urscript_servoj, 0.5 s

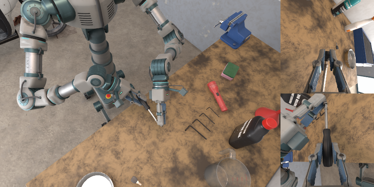R joints 49 36 -50 123 -135 67 83, 512 -30 120, 56 57 -60, -1 -72 -70, 23. L joints 55 19 -51 99 -153 64 86, 639 -12 126, 74 -42 -52, 10 -70 71, 10. Torso joints 379. Base. Camera 761 -231 789, -37 29 -88, 55 83 4
servoj([0.8571, 0.6228, -0.8684, 2.1401, -2.3559, 1.1640, 1.4512]) # right
rq_move(195) # right
servoj([0.9556, 0.3269, -0.8938, 1.7228, -2.6693, 1.1155, 1.5077]) # left
rq_move(228) # left
set_torso([0.379])
set_base([0.000, 0.000, 0.0000])

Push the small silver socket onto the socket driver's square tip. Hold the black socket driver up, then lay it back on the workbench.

servoj([0.8570, 0.6228, -0.8679, 2.1393, -2.3535, 1.1623, 1.4488]) # right
rq_move(255) # right
servoj([0.9567, 0.3208, -0.8958, 1.7154, -2.6598, 1.1118, 1.5020]) # left
rq_move(254) # left
set_base([0.000, 0.000, 0.0001])
